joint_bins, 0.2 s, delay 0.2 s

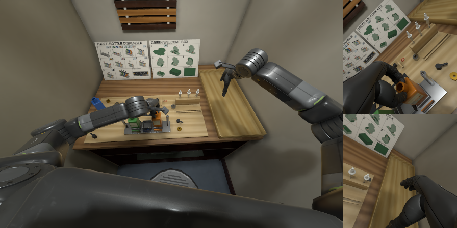R joints 73 41 -69 96 -132 78 -125, 570 -195 273, 0 0 -100, 100 -5 0, 96, tips 15 -12 123, 21 106 124, 4 106 125, -13 107 122, -28 104 102. L joints 40 45 -59 125 23 -83 64, 415 153 163, 2 -2 -100, -100 3 -2, 17, tips 14 -31 124, 24 -63 125, 7 -63 125, -10 -43 56, -22 -41 51. Torso joints 370. Base. Camera 65 11 691, 56 8 -82, 15 -99 0

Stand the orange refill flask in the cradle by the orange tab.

128 128 128 128 128 128 128 255 128 128 128 128 128 128 128 128 128 128 128 128 128 128 128 126 128 127 127 126 130 128 7 128 128 128 128 128 128 128 128 128 128 128 128 128 128 128 128 128 128 128
